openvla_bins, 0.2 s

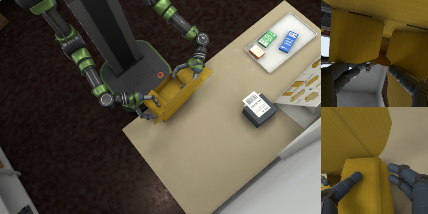R -31 18 1505, 83 45 34, -54 80 26, 48, tips 0 -33 145, 12 32 146, -12 33 146. L 98 -133 1552, -71 71 2, 69 69 -20, 53, tips 0 35 145, 12 -36 146, -12 -35 147. Base. Camera 2334, -14 -31 -94

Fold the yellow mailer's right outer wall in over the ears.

135 129 139 114 103 150 100 128 128 128 128 128 128 128 128 128 128 128 128 128 128 128 108 128 128 128 128 128 128 128 128 128 128 128 128
